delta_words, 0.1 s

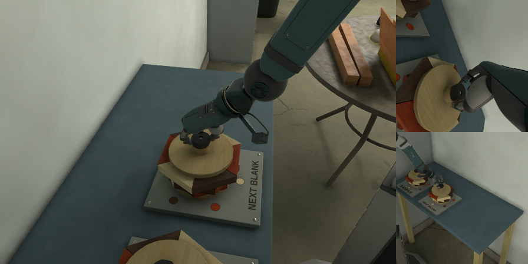R 1 479 513, 0 93 38, -100 1 -3, 23, tips 10 20 124, 19 72 125, 6 44 70. Base. Camera 631, -1 66 75, 100 1 0

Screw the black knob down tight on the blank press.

R right 2 up 1 away 2 tipaway 0 close 15t511542483i502463484m500500497 B500500500
